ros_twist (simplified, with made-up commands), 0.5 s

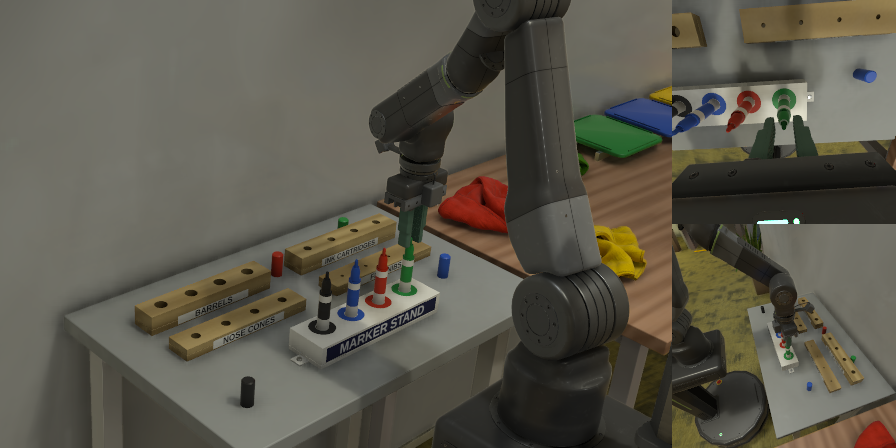R 464 -156 146, 0 0 -100, 1 -100 0, 22. Base. Camera -517 1135 960, 60 -67 -44, -72 -69 8

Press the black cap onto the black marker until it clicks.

twist: {linear: {x: -0.004, y: 0.044, z: 0.063}, angular: {x: 0.00, y: 0.00, z: 0.00}}
gripper: {position: 0.022}
cmd_vel: {linear: {x: 0.000, y: 0.000}, angular: {z: 0.000}}
